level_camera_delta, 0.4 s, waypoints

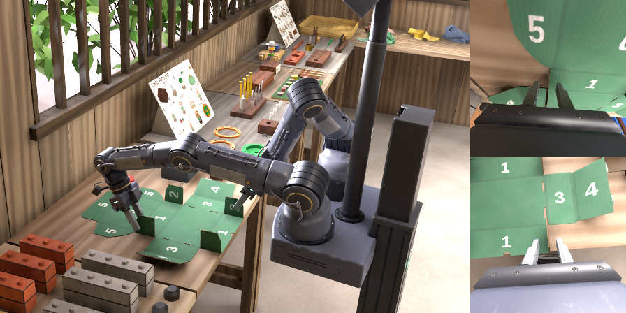R 70 974 1718, -46 88 16, 32 -1 95, 34. L -249 989 1587, 43 89 -14, 31 0 95, 34. Base. Camera 1030, 2 42 91, 100 -6 0

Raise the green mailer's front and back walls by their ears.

R500500500500500500466 L500500500500500500466 B500500500
